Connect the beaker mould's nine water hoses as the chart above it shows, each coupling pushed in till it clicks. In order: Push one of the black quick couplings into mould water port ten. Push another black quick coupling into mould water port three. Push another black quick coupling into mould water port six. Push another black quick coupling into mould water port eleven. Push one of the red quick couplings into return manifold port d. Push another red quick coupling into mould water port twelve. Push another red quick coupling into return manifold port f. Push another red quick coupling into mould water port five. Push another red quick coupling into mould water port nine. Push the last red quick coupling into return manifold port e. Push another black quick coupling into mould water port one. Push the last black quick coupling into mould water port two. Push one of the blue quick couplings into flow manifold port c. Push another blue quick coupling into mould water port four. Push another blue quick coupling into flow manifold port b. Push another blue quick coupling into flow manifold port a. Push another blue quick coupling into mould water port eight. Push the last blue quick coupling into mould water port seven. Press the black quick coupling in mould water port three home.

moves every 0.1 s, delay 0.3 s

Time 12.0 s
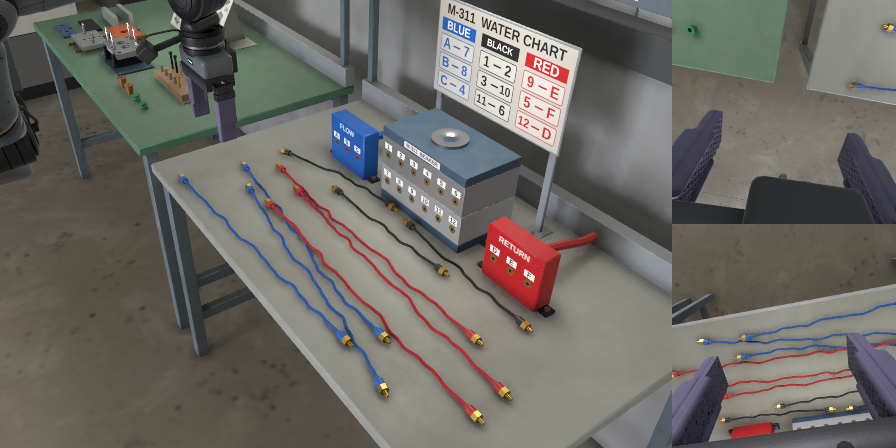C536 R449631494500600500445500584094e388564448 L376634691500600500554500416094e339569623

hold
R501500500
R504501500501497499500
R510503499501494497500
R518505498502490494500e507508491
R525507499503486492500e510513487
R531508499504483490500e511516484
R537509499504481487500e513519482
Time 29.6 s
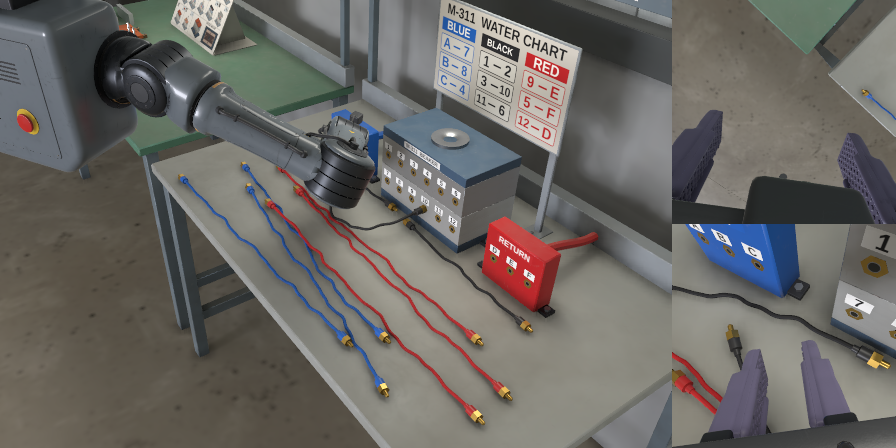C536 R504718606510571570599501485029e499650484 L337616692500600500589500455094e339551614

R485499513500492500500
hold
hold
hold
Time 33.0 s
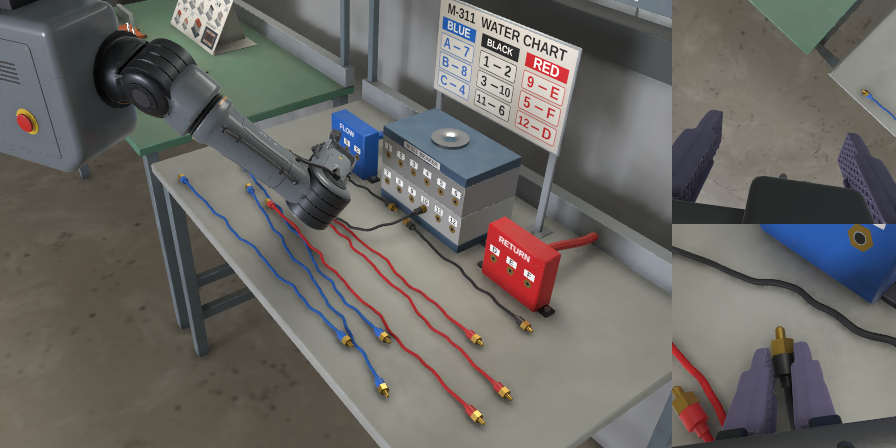C536 R496737620505571570600500492017e492667496 L337616692500600500589500455094e339551615

R537470455499532501500
R537473456499536500500
R539473454499537500500
R540476453499534500500
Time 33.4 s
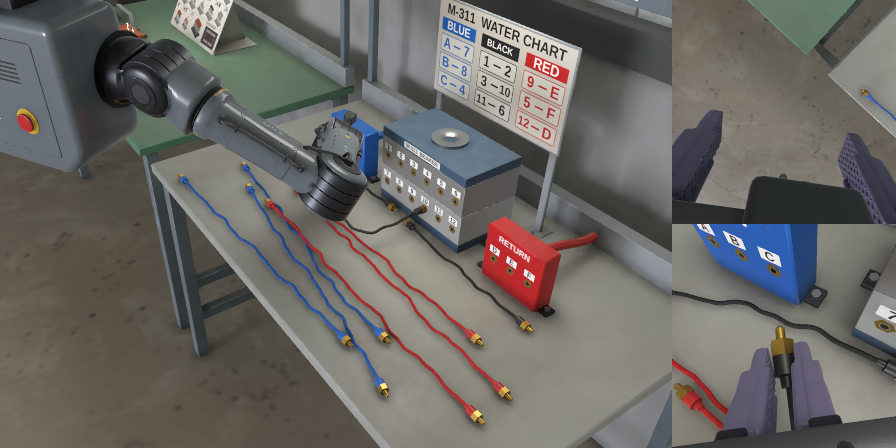C536 R510718603526571565593501463017e498650482 L337616692500600500589500455094e339551615

R541493466499526500500
R538511482499517500500
R527516496500508500500
R516511504
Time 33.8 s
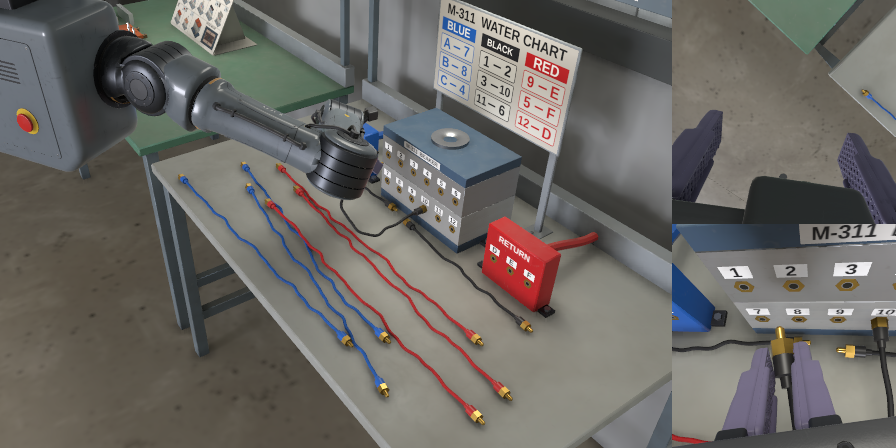C536 R526707584554572544563501422017e501638478 L337616692500600500589500455094e339551615

R508504504
hold
hold
hold
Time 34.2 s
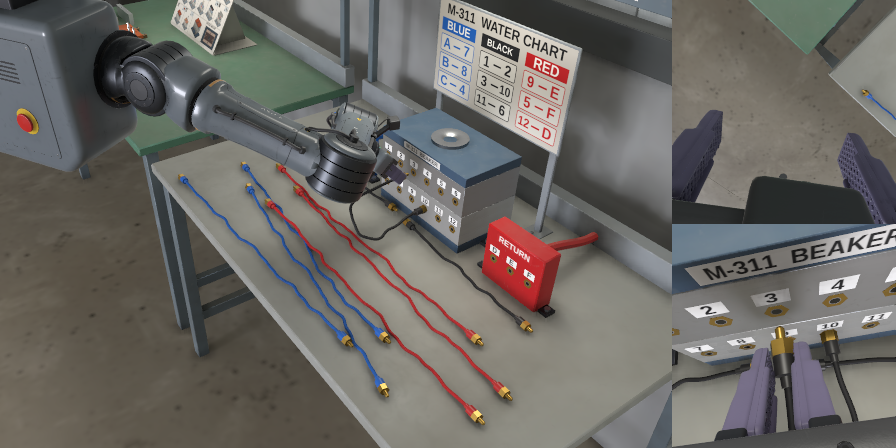C536 R537713583558572538554501416017e500643480 L337616692500600500589500455094e339551614

hold
R503500502500501499500
R506501504
R508500506
R509499506
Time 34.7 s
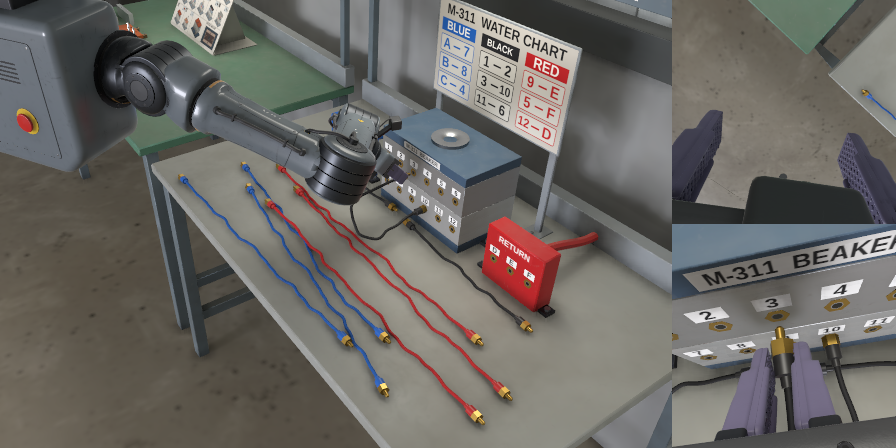C536 R537713583558572538554500416017e500644480 L337616692500600500589500455094e339551614

R509498506
R510497506501500499500
R511496506501500498500
R512495507502501497500
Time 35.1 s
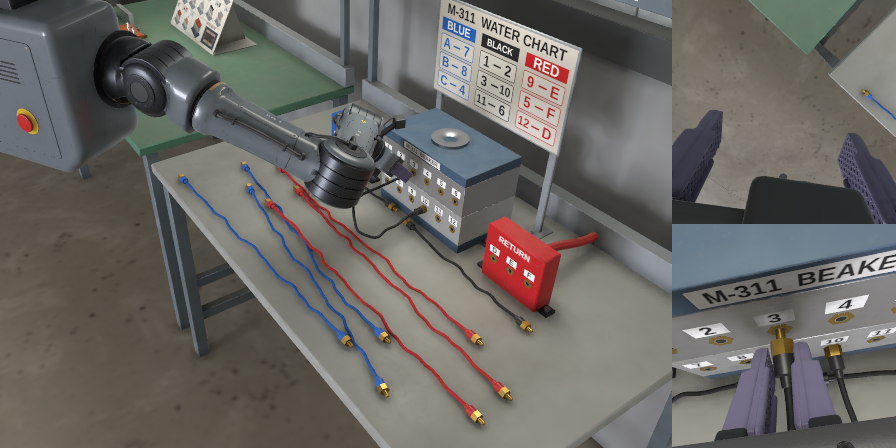C536 R540713585559572537554500416017e500647482 L337616692500600500589500455094e339551614

R514494509502501497500
R516493509
R513493507
hold
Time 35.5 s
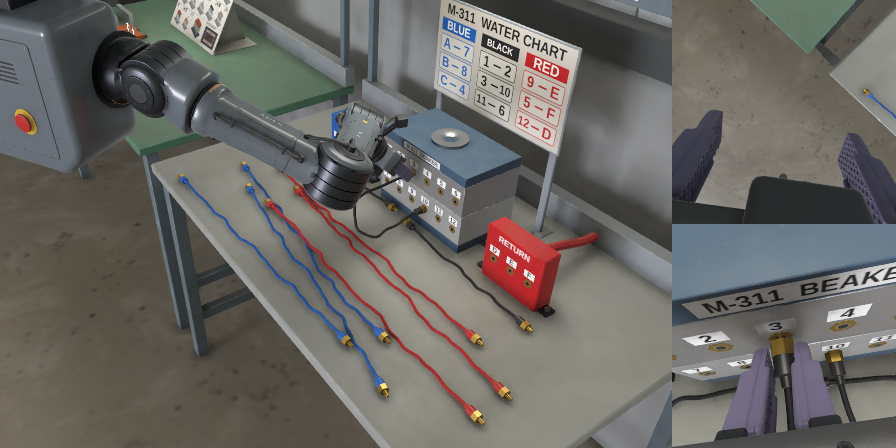C536 R541713586560571537553500415017e500648483 L337617691500600500589500455094e339551614

hold
R508496504502501498500
R503498502501501499500
R501500500500500500500
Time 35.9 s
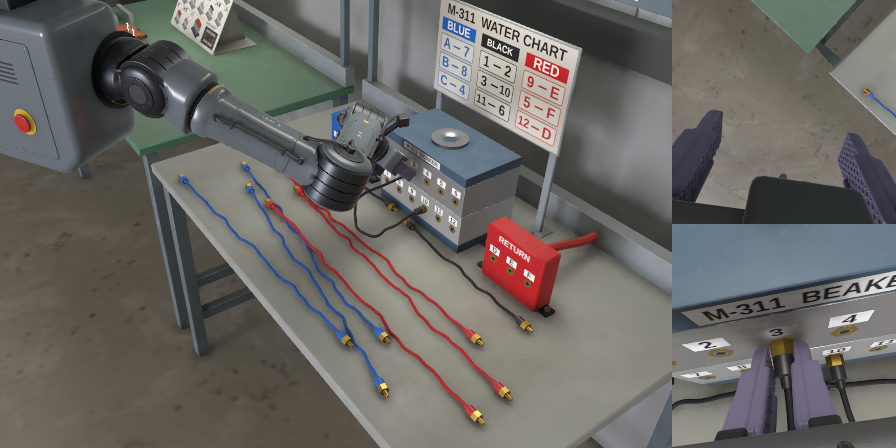C536 R542713586559572537554499416017e500648483 L336617691500600500589500455094e339551614

R499501499
R499501499500500501500
hold
hold
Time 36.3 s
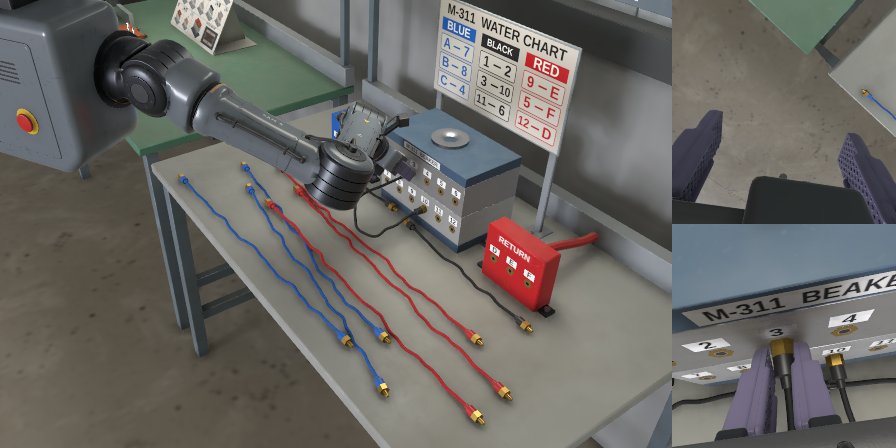C536 R542713586559572537553499415017e500648483 L337616692500600500589500455094e339551615

R498502499500500500512
hold
hold
hold
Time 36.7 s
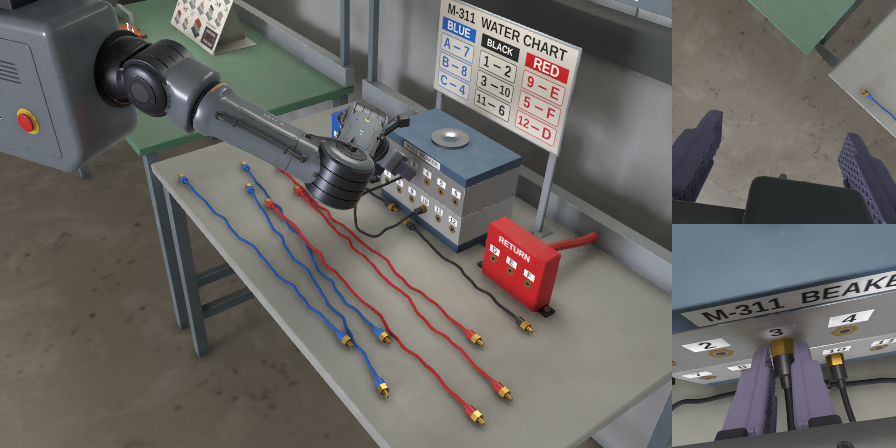C536 R542713586559572537553500415017e500648483 L337616692500600500589500455094e339551615

hold
R501499501
R500498500
R494491496e500496496
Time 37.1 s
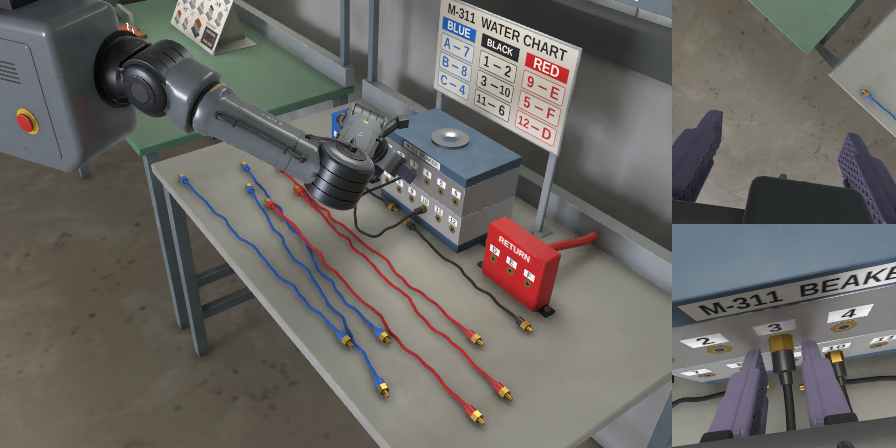C536 R541714586559572537553500415029e500648482 L337616692500600500589500455094e339551614

R490483488500501500500
R496477471500507500500
R507474455500513500500
R522483446500519500500
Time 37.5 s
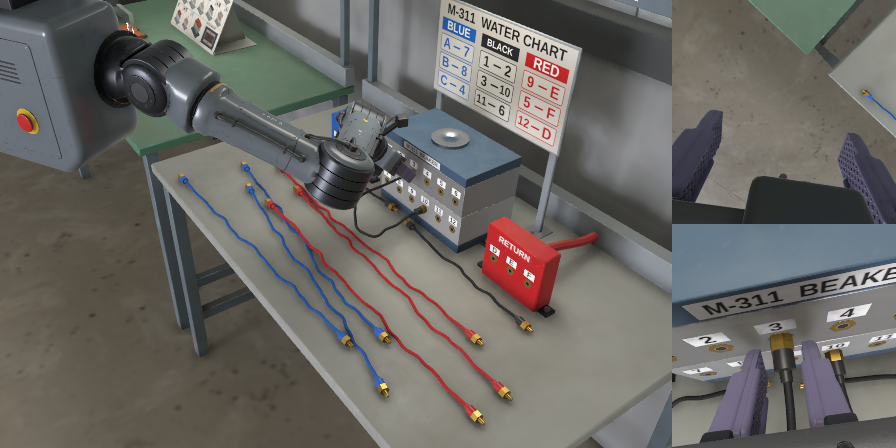C536 R539711585559572537553500415029e500644480 L337616692500600500589500455094e339551614

R533495442499525500500
R538500441499530500500
R540501439500533500523
R540504438500535499500
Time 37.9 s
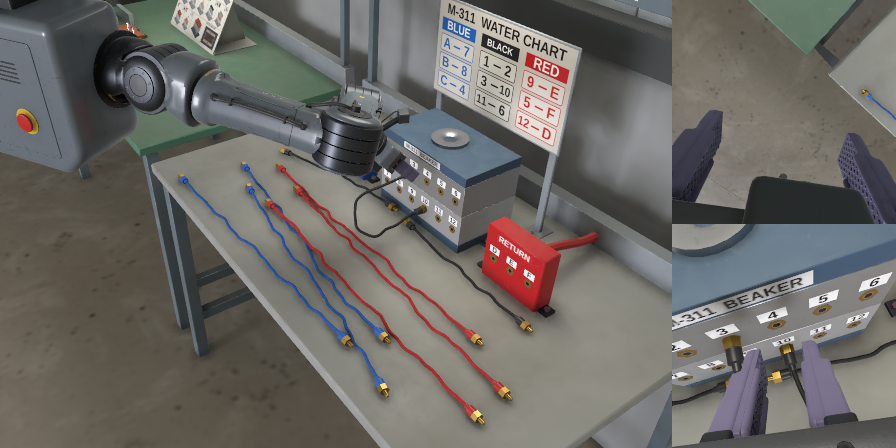C536 R545703565566572523533500406029e504620478 L337616692500600500589500455094e339551614

R539507438499535499500
R535515440499533500500
R534520443499532500500
R532526445499529500500
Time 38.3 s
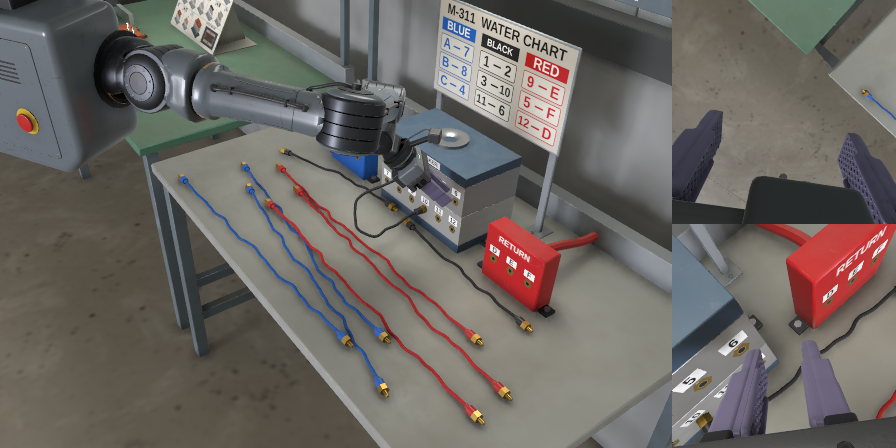C536 R562703539569571490485501401029e503628477 L337616692500600500589500455094e339551614

R530532448499526500500
R529536451499523499500
R526537455500519499500
R519529467500513499500
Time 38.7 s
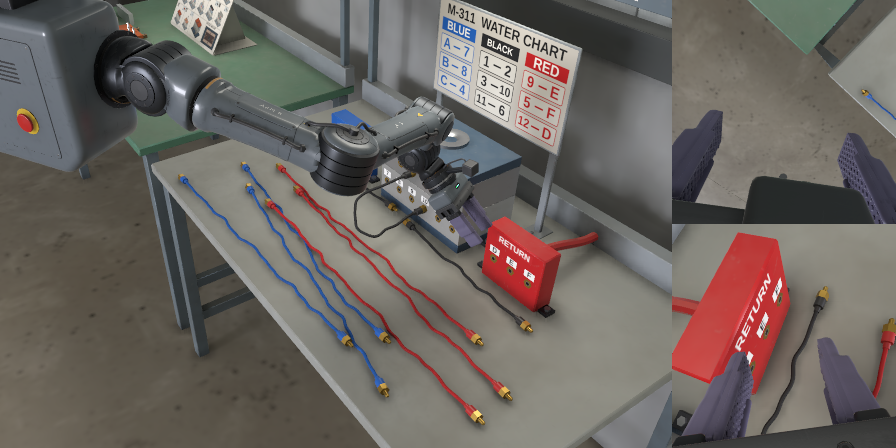C536 R577713515557572460443500418052e501642481 L337616692500600500589500455094e339551614

R512518480499508499500
R506509492
R502503498500501500500
hold
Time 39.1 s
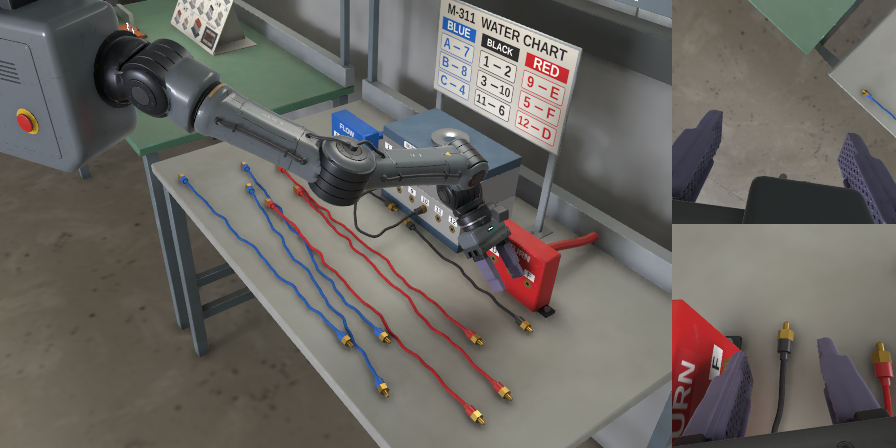C536 R587726498546571446424500435052e501649488 L337616692500600500589500455094e339551614

hold
R503506497500500500481
R506514495
R509522493
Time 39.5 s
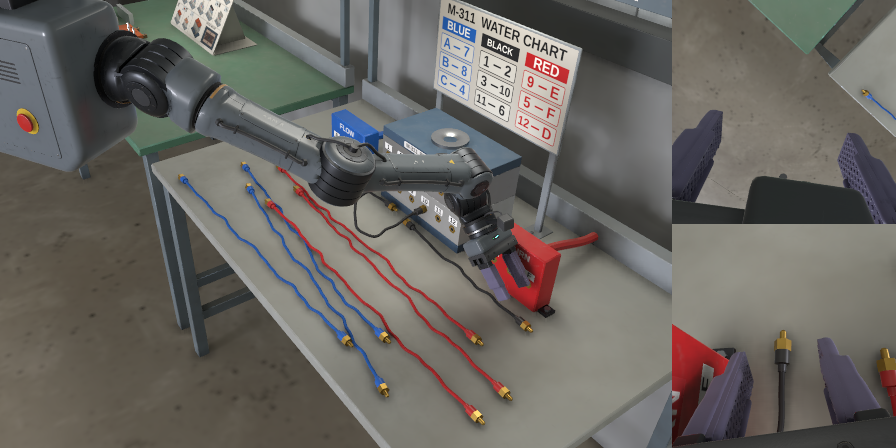C536 R588727497545571445423500437052e501650488 L337616692500600500589500455094e339551614

R511527492
R509527494
R505524496
R502518498
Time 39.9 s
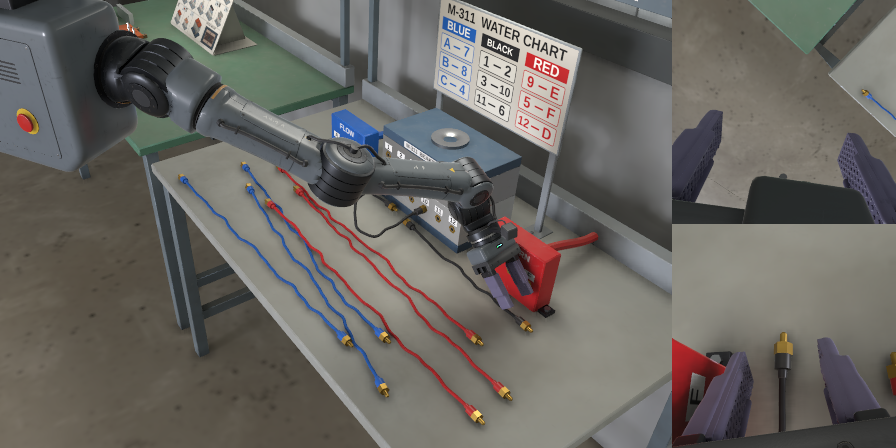C536 R591735494544571445422499437047e500653493 L337616692500600500589500455094e339551614

R501511500
hold
R501501500500500499500
hold
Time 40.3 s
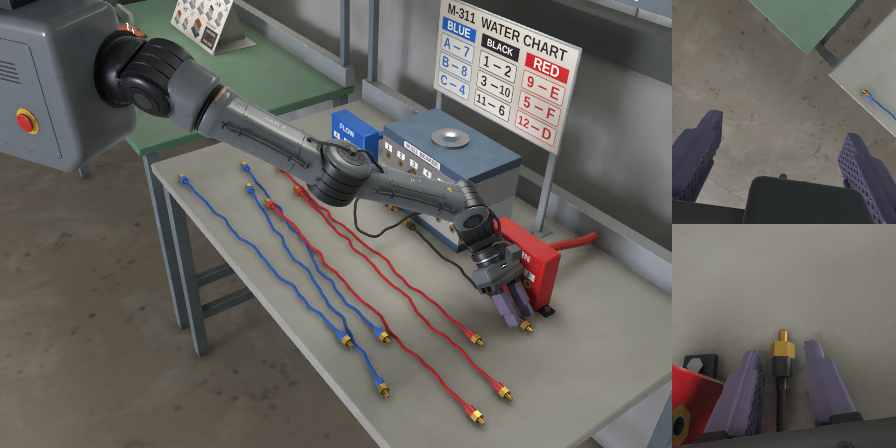C536 R593744492544571445423499437033e499657499 L337616692500600500589500455094e339551614

R499500500500500500467
R499500500
hold
hold
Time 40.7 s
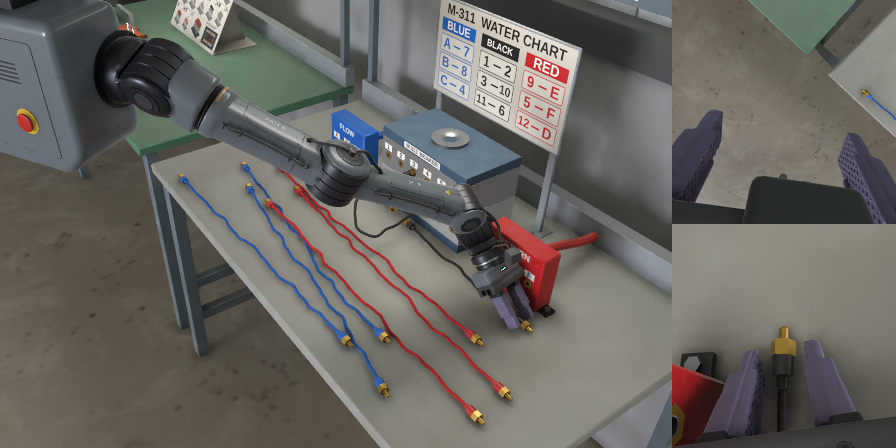C536 R593744492545571445423500437033e499657499 L337616692500600500589500455094e339551614

hold
hold
hold
hold
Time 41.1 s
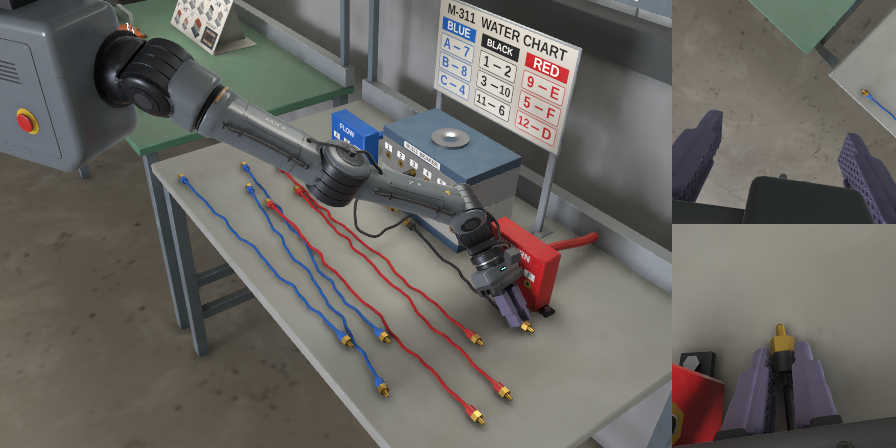C536 R593744492545571445423500437018e499657499 L337616692500600500589500455094e339551614

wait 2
R498491496
R495481488
R489473471501500500500e505471459
R480471456501500500500e507453453
R474475446e508439460
R471480443e508435475
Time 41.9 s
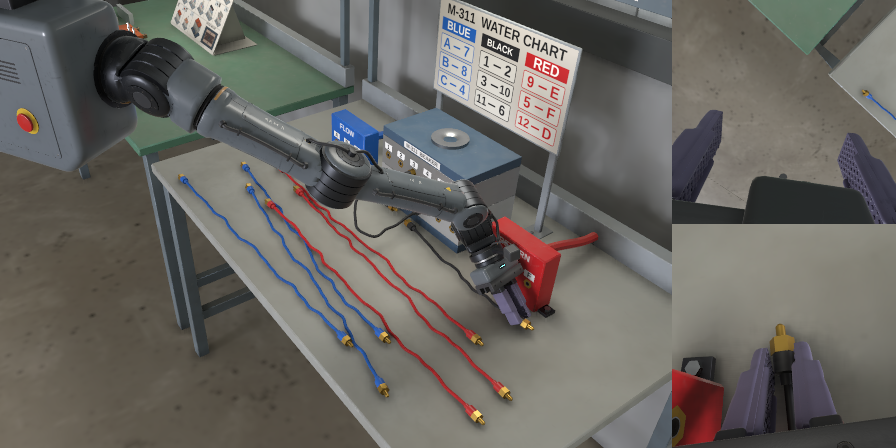C536 R591739489545571446423501436018e500651488 L337616692500600500589500455094e339551615

R470483443
R470484443
R471483443
R472479447e501453511
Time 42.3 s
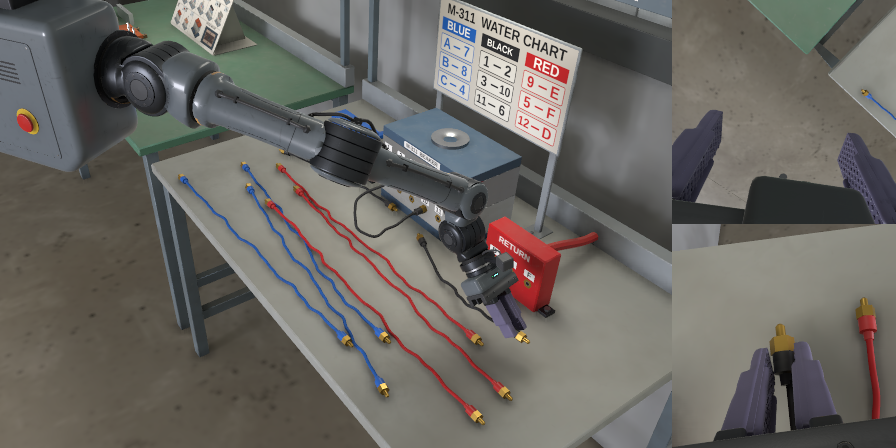C536 R580729466546570446423501436018e503623476 L337616692500600500589500455094e339551615

R476467458499499501500
R481460476499496501500
R487470513500490500500
R491488548500484500500
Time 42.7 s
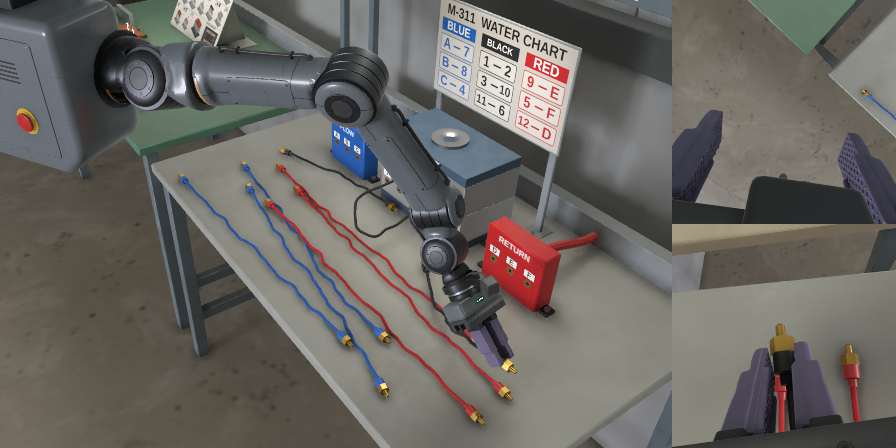C536 R568720443546571446423501436018e504600481 L337616692500600500589500455094e339551615

R492502565500480500500
R493508567500477500500
R494508567500473500500e501497510
R494507568501471500500e502497512
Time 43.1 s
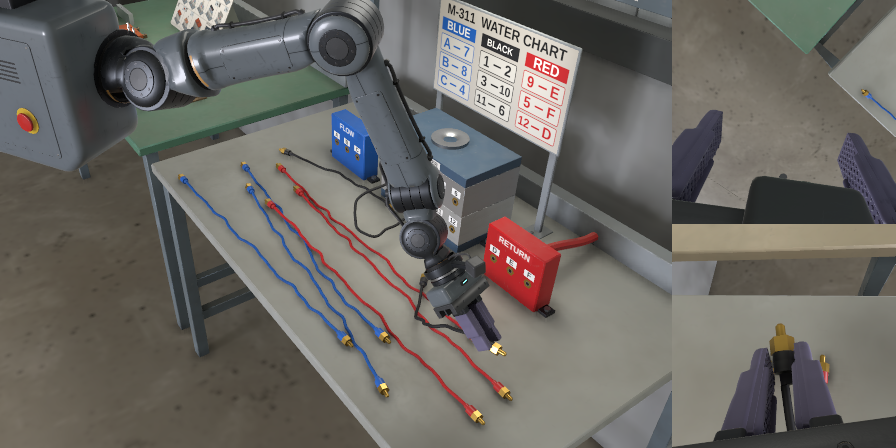C536 R562710453555571455436500423018e502587487 L337616692500600500589500455094e339551615

R493504569501469500500
R492500569500468500500
R492497569500468500500
R491494569501469500500
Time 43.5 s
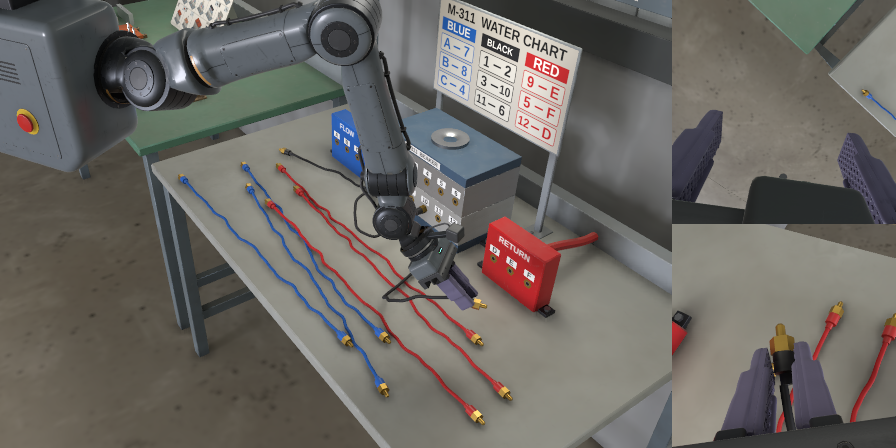C536 R559713482568571481472500404018e503586491 L337616692500600500589500455094e339551615

R491490569501471500500e500493516
R490489568501473501500e499492516
R492489567500476501500e499493514
R494491565500480500500e500497511
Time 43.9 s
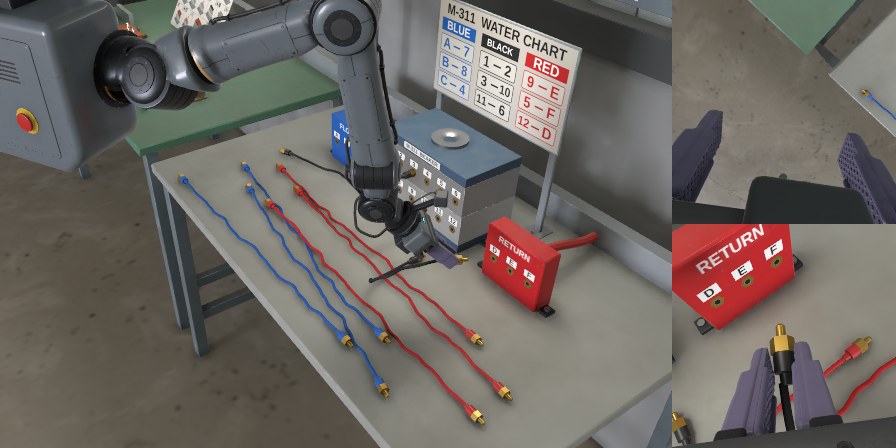C536 R555711512569571513518500402018e503583497 L337616692500600500589500455094e339551615

R501502555501485500500e505510507
R509513542501490500500e509522502
R512514525500495500500e508522500
R512509512
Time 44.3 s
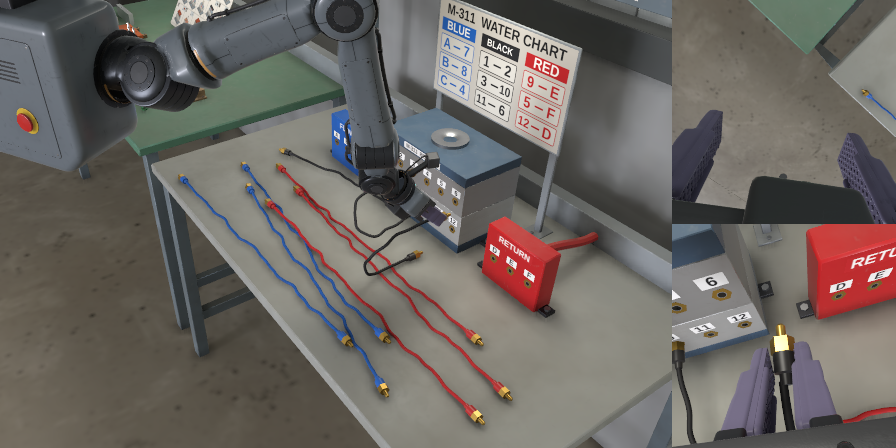C536 R552708541561571535550500413018e504583502 L337616692500600500589500455094e339551615

R508504505
hold
hold
hold
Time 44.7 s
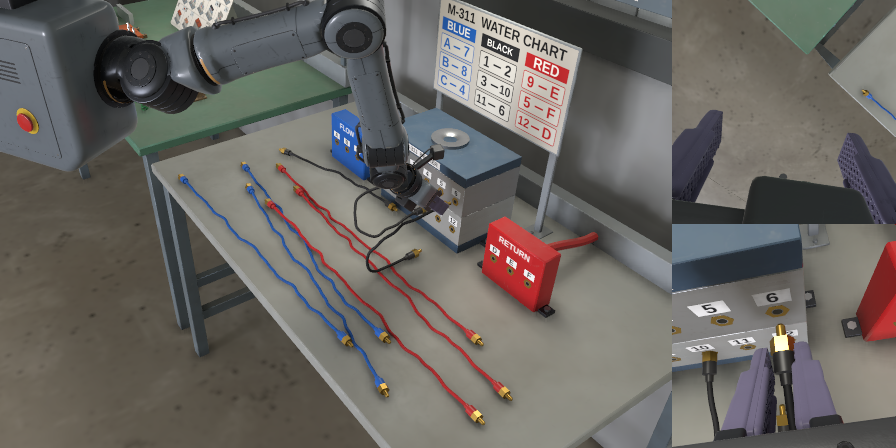C536 R557713551558571539556500417018e506590502 L337616692500600500589500455094e339551615

hold
hold
hold
hold
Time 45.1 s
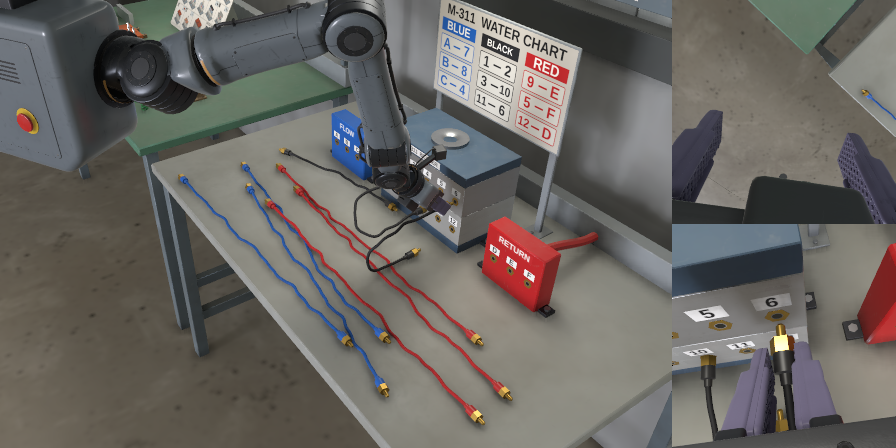C536 R557713552558571539555500417018e506590502 L337616692500600500589500455094e339551615

hold
R502500502500499501500
R504501504
R507500506
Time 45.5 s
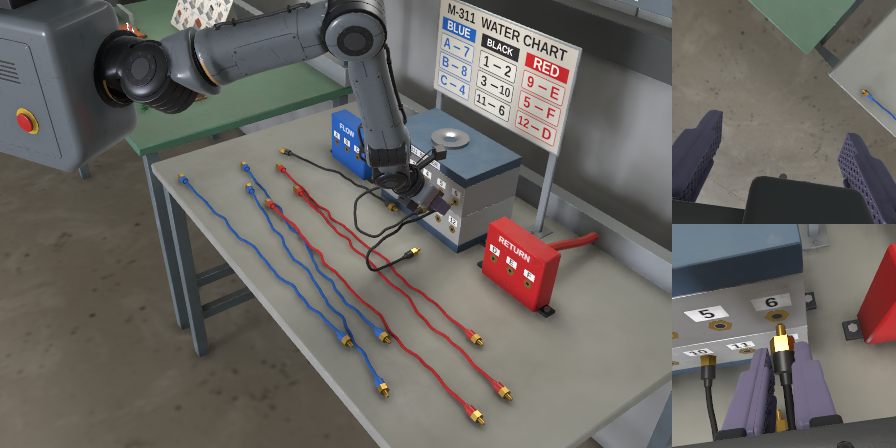C536 R557713551558571539555500417018e506590502 L337616692500600500589500455094e339551615

R509500506
R508499506
R509497506500500499500
R511496508501500498500
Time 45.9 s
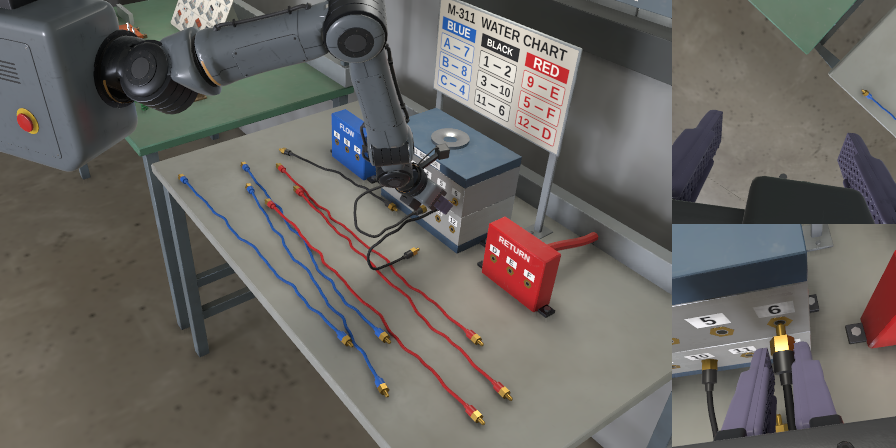C536 R559713553557572540556501417018e506591502 L337616692500600500589500455094e339551615

R511496509502500497500
R513495510
R514494511502500497500
R513494511
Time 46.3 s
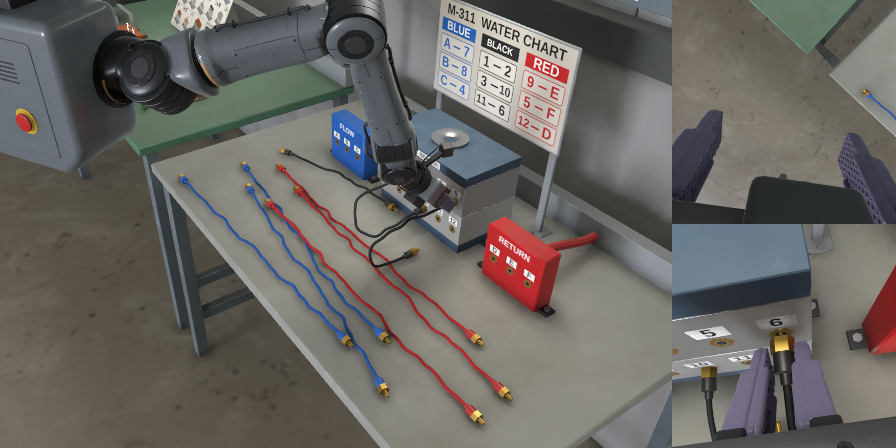C536 R561713554557572539556500417018e507591502 L337617691500600500589500455094e339551615

hold
hold
hold
R507496506502500498500
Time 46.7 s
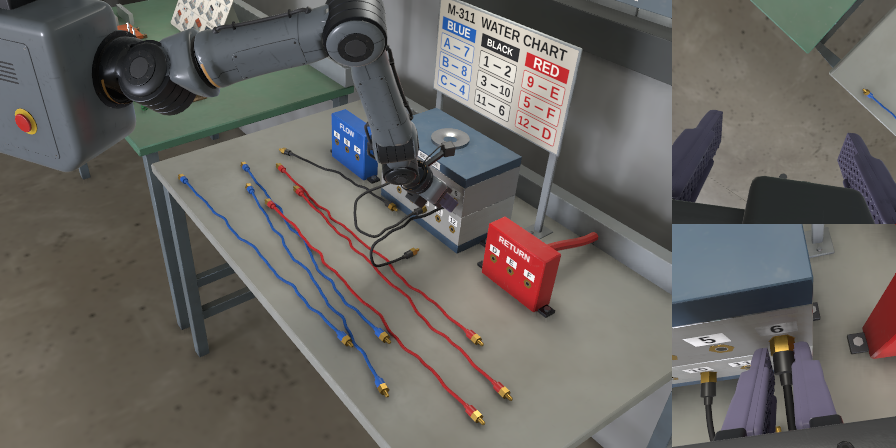C536 R562713555558572539556500417018e507592502 L337617691500600500589500455094e339551615

R503498502501500499500
R500499500500500500500e500499503
R498500499
R498501499
